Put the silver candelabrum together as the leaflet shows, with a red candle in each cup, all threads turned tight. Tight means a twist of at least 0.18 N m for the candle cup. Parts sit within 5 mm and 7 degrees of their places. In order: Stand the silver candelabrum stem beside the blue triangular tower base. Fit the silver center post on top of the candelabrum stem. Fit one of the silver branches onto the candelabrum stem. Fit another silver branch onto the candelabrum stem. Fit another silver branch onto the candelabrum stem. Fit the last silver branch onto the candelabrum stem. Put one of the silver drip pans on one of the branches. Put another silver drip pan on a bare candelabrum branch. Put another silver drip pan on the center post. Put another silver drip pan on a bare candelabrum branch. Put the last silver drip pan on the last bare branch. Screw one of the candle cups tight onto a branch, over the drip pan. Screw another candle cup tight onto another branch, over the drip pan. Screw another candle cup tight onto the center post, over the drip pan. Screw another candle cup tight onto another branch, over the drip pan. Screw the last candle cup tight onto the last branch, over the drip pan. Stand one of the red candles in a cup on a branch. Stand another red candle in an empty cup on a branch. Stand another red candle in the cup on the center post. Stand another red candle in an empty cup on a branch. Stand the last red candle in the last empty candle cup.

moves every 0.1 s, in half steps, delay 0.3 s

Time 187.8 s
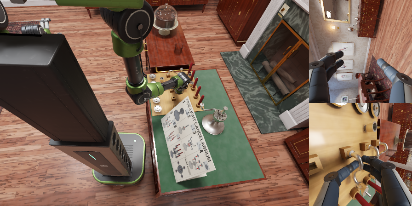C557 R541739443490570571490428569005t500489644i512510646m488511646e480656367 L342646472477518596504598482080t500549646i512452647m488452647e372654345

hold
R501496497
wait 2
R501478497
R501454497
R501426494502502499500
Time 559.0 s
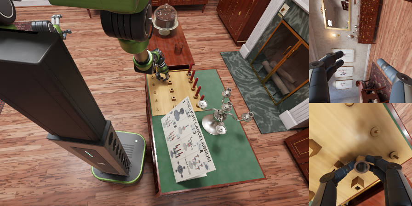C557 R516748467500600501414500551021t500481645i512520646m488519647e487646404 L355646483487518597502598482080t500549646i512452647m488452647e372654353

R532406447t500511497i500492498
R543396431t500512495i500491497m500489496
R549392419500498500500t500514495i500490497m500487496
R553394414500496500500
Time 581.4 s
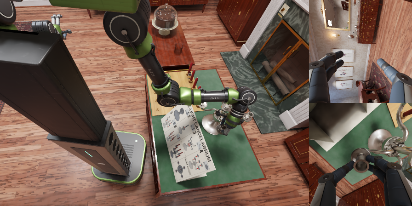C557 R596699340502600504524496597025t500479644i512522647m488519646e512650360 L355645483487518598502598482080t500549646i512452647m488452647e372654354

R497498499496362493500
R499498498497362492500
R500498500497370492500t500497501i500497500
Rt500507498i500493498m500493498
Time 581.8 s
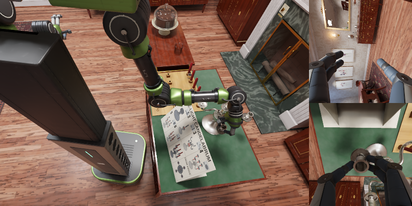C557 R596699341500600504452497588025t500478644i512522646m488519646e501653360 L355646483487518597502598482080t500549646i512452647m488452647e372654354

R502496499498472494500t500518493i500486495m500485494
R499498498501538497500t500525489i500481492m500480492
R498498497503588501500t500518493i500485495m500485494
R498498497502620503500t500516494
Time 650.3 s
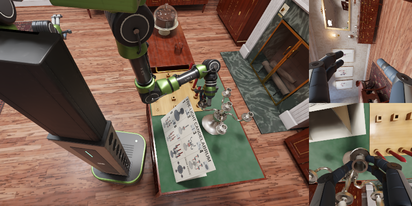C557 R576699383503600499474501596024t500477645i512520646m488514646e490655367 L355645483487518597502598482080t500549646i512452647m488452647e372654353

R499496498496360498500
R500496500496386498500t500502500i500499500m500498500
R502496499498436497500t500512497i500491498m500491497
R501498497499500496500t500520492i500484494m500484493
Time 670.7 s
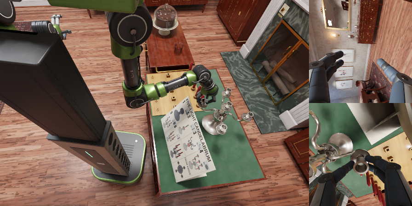C557 R575699383504600501403503525021t500480644i512518646m488518646e475656361 L355645482487518598502598482080t500549646i512452647m488452647e372654353

R498498497506638501500t500514495m500488496
R498496497506644501500t500515494m500487495
R499496496504636502500t500512496i500491497m500489497
R499496496501592502500t500504499i500497499m500496499
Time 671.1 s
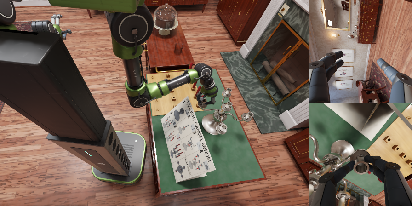C557 R575700383504600503433501574020t500481644i512517646m488518646e482656364 L355645483487518598502598482080t500549646i512452647m488452647e372654353

R499498496498534501500t500499500i500501500m500499500
R501500497497468499500t500497500i500504500m500500499
R501500497496418501500t500497500m500500499
R501500497494388499500i500503500
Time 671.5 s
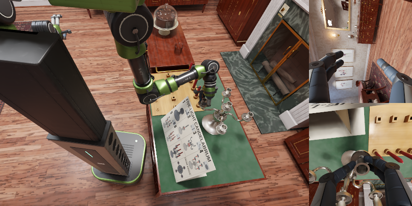C557 R575699383505600502484499599021t500481644i512516645m488522647e490655367 L355646483487518597502598482080t500549646i512452647m488452647e372654353

R502498499493382497500
R499496498495412496500t500501500
R499496498
hold
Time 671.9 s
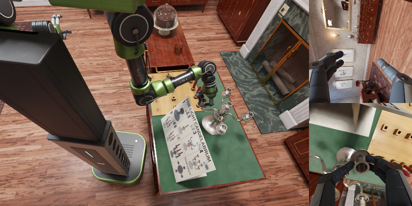C557 R575699383503600502436501577026t500478644i512521645m488522646e483656364 L355645483487518597502598482080t500549646i512452647m488452647e372654353

hold
hold
R499500498
Rm500499500
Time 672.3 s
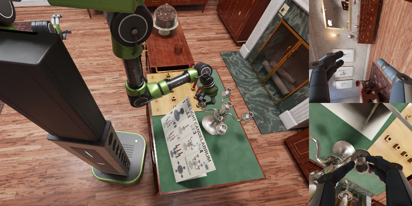C557 R576699383504600501422503562026t500479644i512521645m488522646e480656363 L355646483487518598502598482080t500549646i512452647m488452647e372654353

R498500501498502501500t500509498i500493499m500492499
R499500503t500517493i500486496m500485495
Rt500522490i500482494m500481493
R500500500499514503500t500522490i500484494
R499500498501538502500t500523490i500483494m500481493
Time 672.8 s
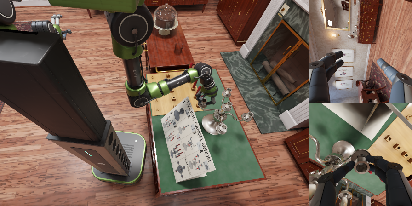C557 R575699383504600501422503562022t500481644i512519645m488520646e480656363 L355645483487518598502598482080t500549646i512452647m488452647e372654353

R499500498503560501500
R499500498502574499500
R499500498502566499500i500485494m500479492
R502500499500544500500
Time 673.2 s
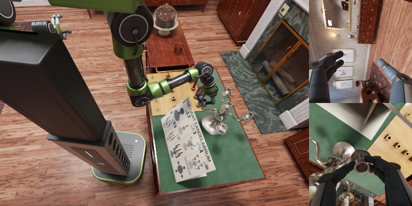C557 R576699383503600500430502571019t500482643i512517645m488520646e483656364 L355645483487518598502598482080t500549646i512452647m488452647e372654353

Ri500488495
hold
hold
hold
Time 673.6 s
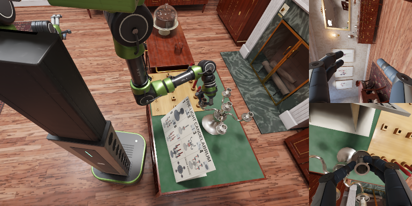C557 R575699383503600501455501590018t500483643i512514644m488521646e487656366 L355646483487518598502598482080t500549646i512452647m488452647e372654353

Rt500516493i500491496m500483494
Rt500506498i500497499m500494499
Rt500499500i500501500m500501500
Rt500498500i500502500m500501500
Rt500497500i500503500m500502500
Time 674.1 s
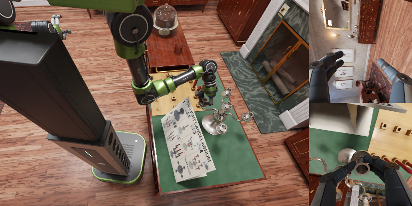C557 R575699383503600500457501590019t500483643i512515644m488522646e487656366 L354646483487518597502598482080t500549646i512452647m488452647e372654353

Rt500496500i500504500m500503500
Rt500493501i500512501m500505500
Rt500493502i500514502m500505500
Rt500494502i500512502m500502500
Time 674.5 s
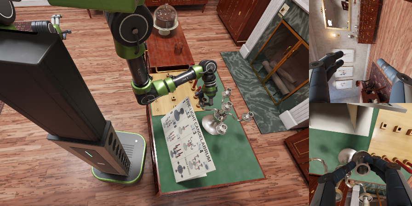C557 R575699383503600500458501591025t500479643i512517644m488525646e487656366 L355646483487518598502598482080t500549646i512452647m488452647e372654353

Ri500504501
Ri500499500
Rt500499500i500498500
Rt500499500
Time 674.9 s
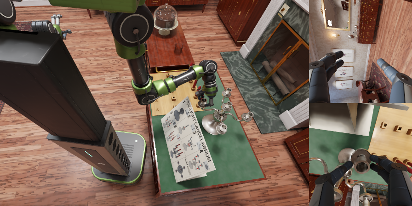C557 R576699383503600500458501591041t500472645i512530646m488529646e488656366 L355645483487518598502598482080t500549646i512452647m488452647e372654353

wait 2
R498480497
R499460498
R502446503504504495500
R507446510508510490500
R514460522516520480500t500505499i500497500m500497500
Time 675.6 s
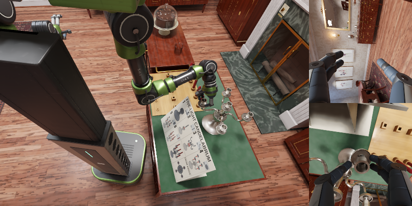C557 R576698383503600500458501591041t500471645i512529646m488529646e488656366 L355645483487518598502598482080t500549646i512452647m488452647e372654353

R522476533522528471500t500501500i500498500m500498500
R528490542529536464500t500506499i500496499m500496499
R533494545536542460500t500499500i500500501m500500501
R533494545540546459500i500501500
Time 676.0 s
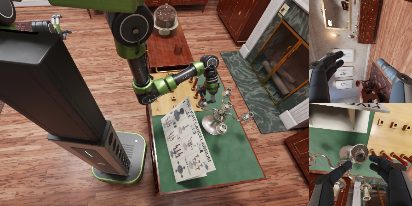C557 R578690385511599505464499593038t500473645i512527646m488528646e488656367 L355645483487518598502598482080t500549646i512452647m488452647e372654353

R532492544541548461500t500497501m500501501
R529490540542548462500
R528488534542550462500
R523486528543550464500
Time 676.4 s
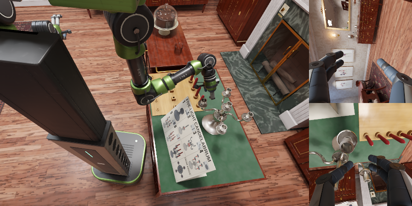C557 R583689394535592518486486598037t500473645i512527646m488527647e485656365 L355646483487518597502598482080t500549646i512452647m488452647e372654353

R521484524544550466500
R518482519545550467500
R514482514545552470500
R513480508546552472500
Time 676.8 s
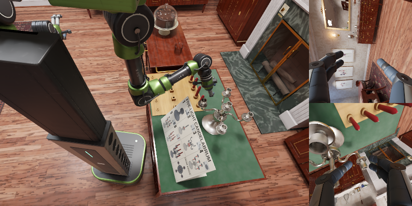C557 R589687400559577525508463593039t500472646i512527646m488527647e481656364 L355646483487518597502598482080t500549646i512452647m488452647e372654353

R511480502546552472500
R509480496546552472500
R506480491546552472500
R506480487545550470500
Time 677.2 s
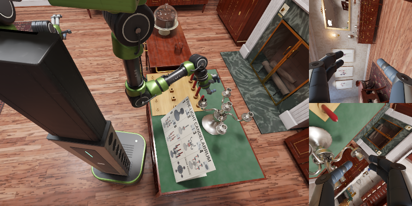C557 R592684402578558522525439575039t500472646i512527646m488527647e478656362 L355646483487518597502598482080t500549646i512452647m488452647e372654353

R503480483545550470500
R499482481547550469500
R496482479548550471500
R493484478549548469500
